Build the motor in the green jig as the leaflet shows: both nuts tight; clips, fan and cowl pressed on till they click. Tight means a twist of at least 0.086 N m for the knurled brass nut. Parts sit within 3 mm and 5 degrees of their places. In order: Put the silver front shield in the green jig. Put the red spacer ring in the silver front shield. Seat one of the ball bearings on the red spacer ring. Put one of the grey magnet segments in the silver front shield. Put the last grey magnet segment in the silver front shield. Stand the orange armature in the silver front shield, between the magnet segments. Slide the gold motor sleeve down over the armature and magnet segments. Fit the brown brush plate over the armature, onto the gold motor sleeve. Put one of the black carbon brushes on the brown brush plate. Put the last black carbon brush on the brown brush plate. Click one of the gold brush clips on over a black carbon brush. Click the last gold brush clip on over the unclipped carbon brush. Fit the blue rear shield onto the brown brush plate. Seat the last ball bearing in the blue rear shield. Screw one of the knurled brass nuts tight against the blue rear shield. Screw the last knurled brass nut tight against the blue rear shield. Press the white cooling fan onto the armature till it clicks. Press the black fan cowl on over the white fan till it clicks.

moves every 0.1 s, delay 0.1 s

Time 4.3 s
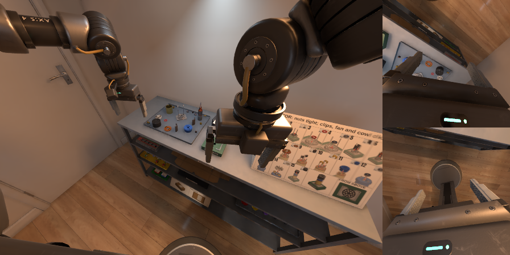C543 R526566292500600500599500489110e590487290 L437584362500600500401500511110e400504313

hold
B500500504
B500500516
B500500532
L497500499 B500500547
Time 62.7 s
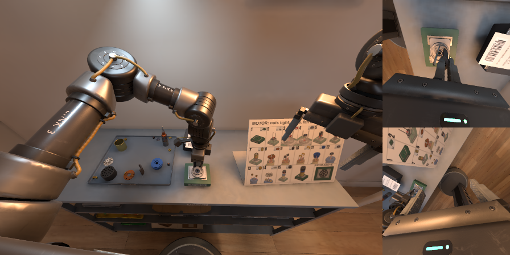C543 R576566299500600500570500428110e627491262 L509627329500600500520500598008e454531332

L499505499500499500500
L499505499
L499504500
L500503500
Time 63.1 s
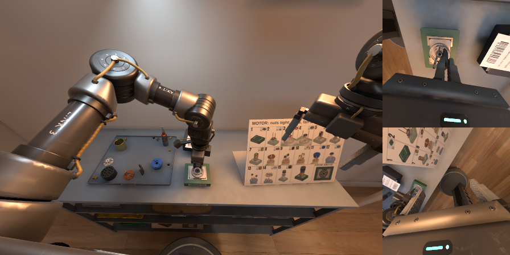C543 R576566299500600500570500428110e627491262 L509629329500600500519500598008e454532332

L500503500
L500502499
L500501499
L500501499
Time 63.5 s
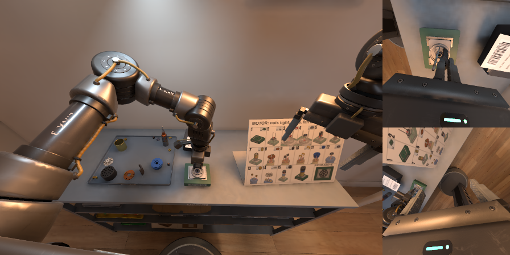C543 R576566299500600500570500428110e627491262 L509630329500600500519500598008e454533332

L499502499
L499503500
L500503500
hold
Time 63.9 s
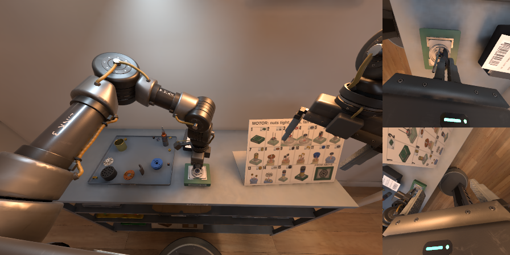C543 R576566299500600500570500428110e627491262 L509631329500600500519500598008e454534333

hold
L500500500500500500510
hold
hold
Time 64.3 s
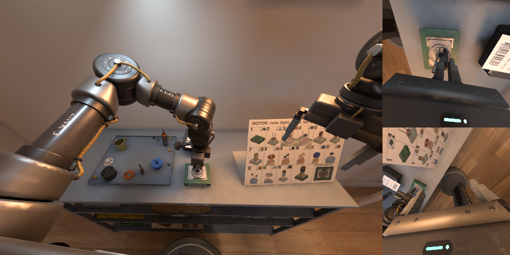C543 R576566299500600500570500428110e627491262 L509631329500600500519500598017e455534333

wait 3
L500495500
L500489500
L500479500
L500470500
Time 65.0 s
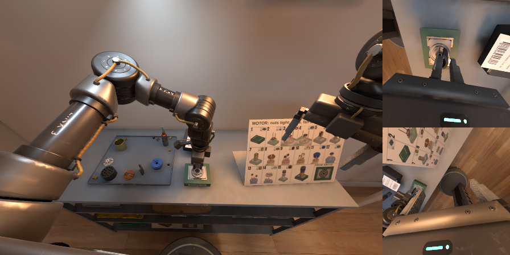C543 R576566299500600500570500428110e627491262 L509630329500600500519500598018e454533332

L500462500e495471492
L498460500e494468490
L494467500500502500500e490475492
L486477500500505500500
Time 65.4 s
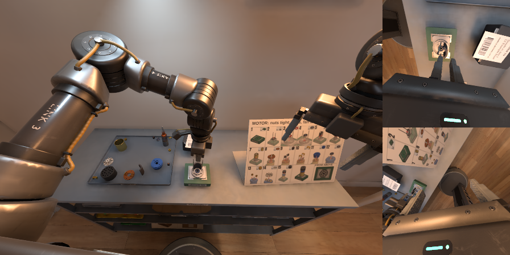C543 R576566299500600500570500428110e627491262 L509614329500600500519500598018e452522329

L474489500499509500500
L462498501499514500508
L453506501500517500500
L450511500500518500500
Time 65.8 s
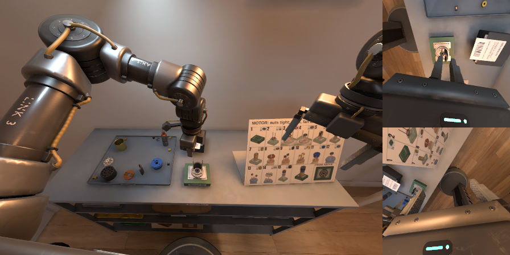C543 R576565299500600500570500428110e627491262 L499608329500600500531500595018e441517329

L448515500500518501500e455505499
L449516500500518501500e456506497
L449518501500518500500e454510496
L450519500500518500500
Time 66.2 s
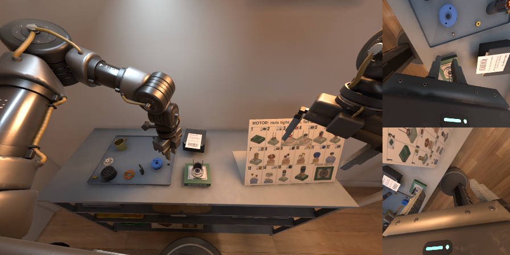C543 R576565299500600500570500428110e627491261 L478614329500600500555500583026e422519328

L450521500500517500500
L452522500500517501500
L455522501500516501500
L462521500500514500500
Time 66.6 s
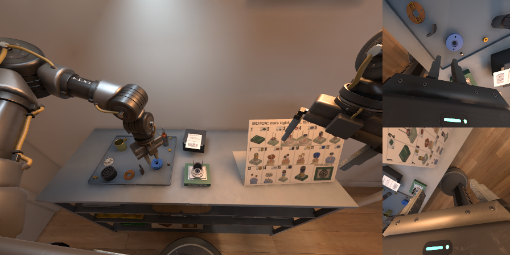C543 R576566299500600500570500428110e627491262 L457623330500600500575500567026e403526325

L471518500500510500500e475512491
L481514500500507500500
L489510500
L496506500
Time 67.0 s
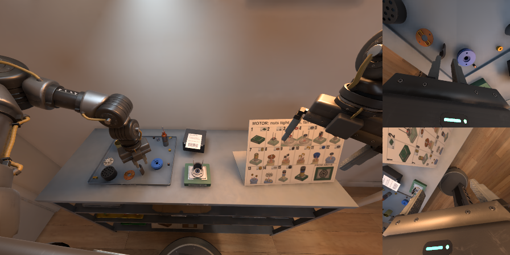C543 R576566299500600500570500428110e627491262 L444631330500600500584500554026e392532322

hold
hold
L500500500500501500500
hold
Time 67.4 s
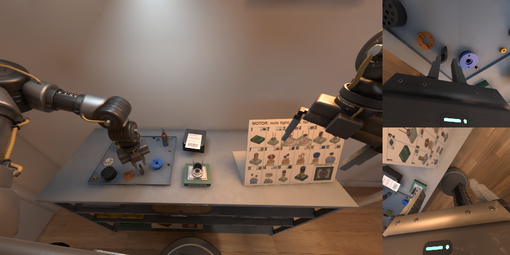C543 R576566299500600500570500428110e627491262 L443632330500600500585500553026e390533322

hold
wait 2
L500501500
L499504500500501500500
L498509500500502500500
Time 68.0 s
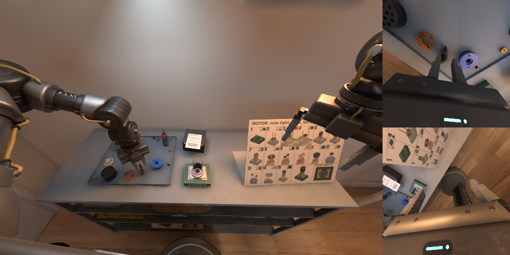C543 R576566299500600500570500428110e627491262 L443633330500600500585500552026e390534322

L498513500500502500500
L499514500
L500512500
L500509499
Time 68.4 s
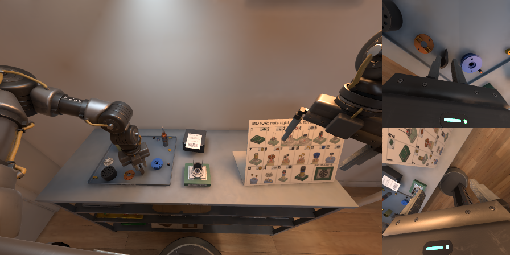C543 R576566299500600500570500428110e627491262 L442637330500600500586500550026e390537323

hold
L500502500
hold
L499500500500501500474
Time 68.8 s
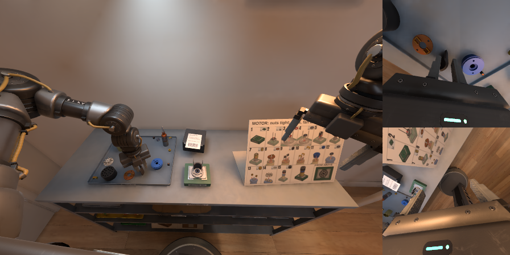C543 R576566299500600500570500428110e627491262 L442640330500600500586500550026e391539323

hold
hold
hold
hold
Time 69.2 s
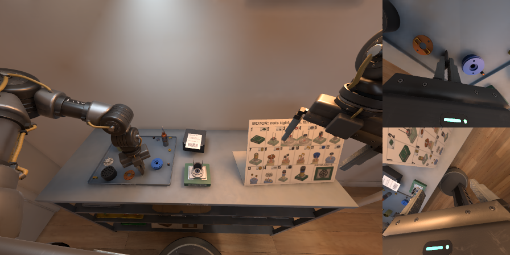C543 R576566299500600500570500428110e627491262 L442640330500600500587500550008e390539323

hold
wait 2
L501495500
L501489499
L504480499500503500500
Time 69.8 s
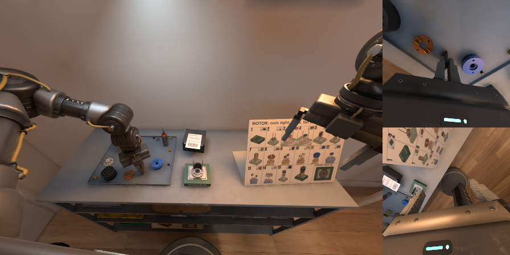C543 R576566299500600500570500428110e627491262 L442639330500600500587500550008e390539323

L510472499500508500500
L523468497500518500500e520473503
L533468495500527500500e531470506
L539471494500532501500
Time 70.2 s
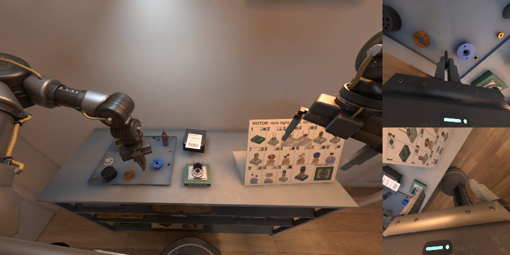C543 R576565299500600500570500428110e627491262 L449627329500600500594500533008e394530323

L541474493499534500500
L542475493499535500500
L541477494500535499500
L541478494500535499500
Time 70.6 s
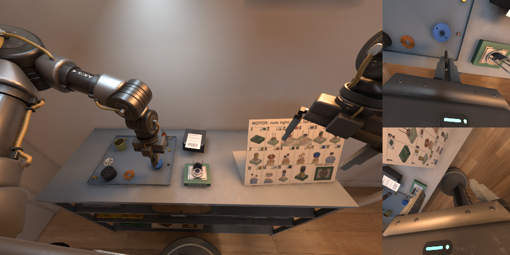C543 R576565299500600500570500428110e627491262 L466616326499600500599501484008e409520326

L542480494500535500500e539482501
L542481494500534500500e540481498
L541483493500534500500
L542483493499535499500
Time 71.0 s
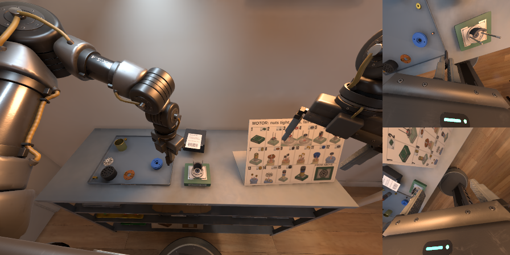C543 R576565299500600500570500428110e627491262 L483608324499600500579501438008e425513326

L541485494499534499500
L540488495500533500500
L539492494500532500500
L533500495500528500500
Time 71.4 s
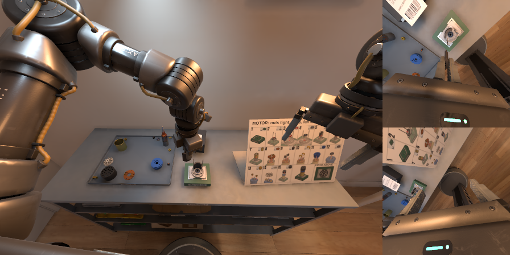C543 R576565299500600500570500428110e627491262 L500602321499600500539500408008e442508324

L525508496500521499500e525501498
L513520498500512499500
L504532499
L500541500
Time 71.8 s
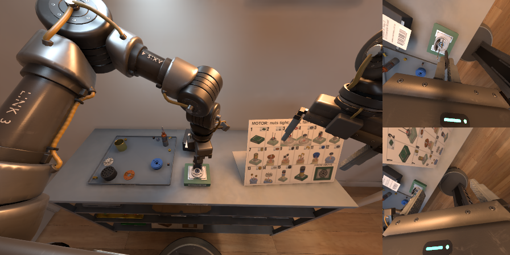C543 R576566299500600500570500428110e627491262 L509608320499600499514500401008e453509324

L499543500
L500535500
L500525499
L499515500
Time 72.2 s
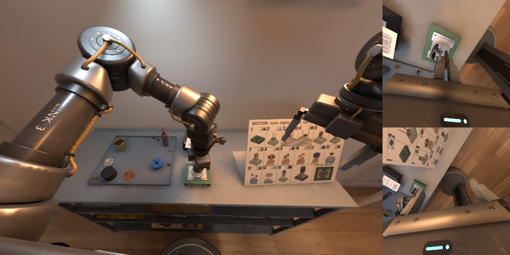C543 R576566299500600500570500428110e627491261 L509623319500600499514499401008e457522328

L499508500
hold
hold
hold
hold
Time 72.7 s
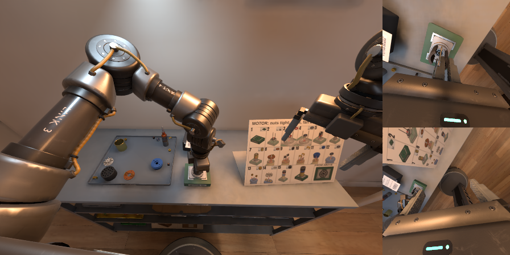C543 R576566299500600500570500428110e627491262 L509627320500600500514500401008e458525329

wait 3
L500501500
L500504500
L500505500
L500505500
L499504500
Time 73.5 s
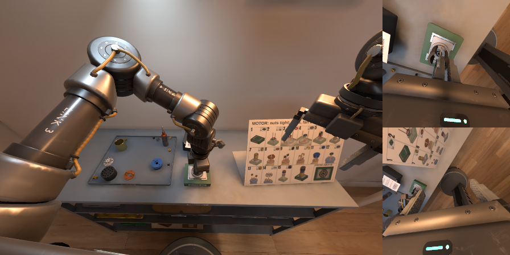C543 R576566299500600500570500428110e627491262 L509628320500600499514499401008e458526330

L499503500
L500502500
L500502501
hold
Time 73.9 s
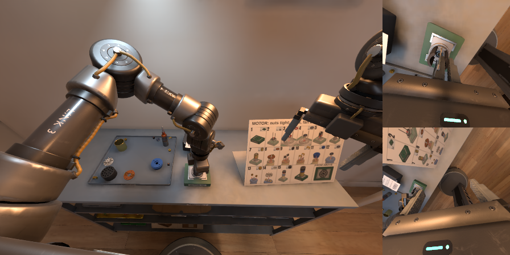C543 R576566299500600500570500428110e627491262 L509630320500600500514500401008e458527330

L500501501
L500502500
L500503500
L500503499
